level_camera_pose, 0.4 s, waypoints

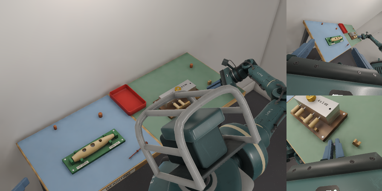R 310 1066 1131, -77 64 1, 2 0 100, 8. L -387 840 494, 25 38 89, 91 -41 -8, 110. Base. Camera 1087, 0 70 72, 100 0 0
R577767533423564501502500600008 L403710373525538589591459492110 B500500500

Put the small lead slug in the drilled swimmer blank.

R572755529424564500500500600000
